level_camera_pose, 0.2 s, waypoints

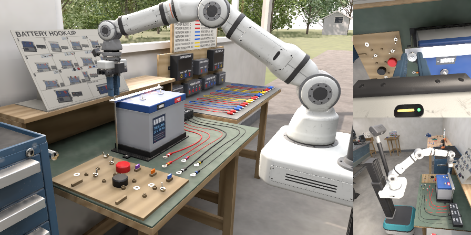R -233 245 1107, 0 100 0, 52 0 85, 20. Base. Camera 487, 0 30 96, 100 -1 0
R442561527500600500552500585020 B500500500

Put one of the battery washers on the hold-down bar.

R442563527500600500553500585016
